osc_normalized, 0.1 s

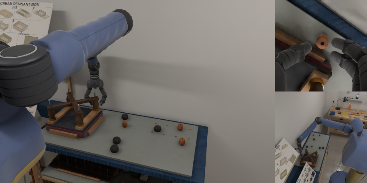R 882 15 88, 0 0 -100, 48 -88 0, 38, tips 0 -31 176, 15 30 178, -15 30 178. Base. Camera -352 -666 801, 87 27 -41, 30 -95 1

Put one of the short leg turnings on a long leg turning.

[0.002, 0.000, -0.065, 0.000, 0.001, 0.009, 0.50, 0.000, 0.000, 0.000, 0.000, 0.000, 0.000, 0.000, 0.000, 0.000, 0.000, 0.000, 0.000]
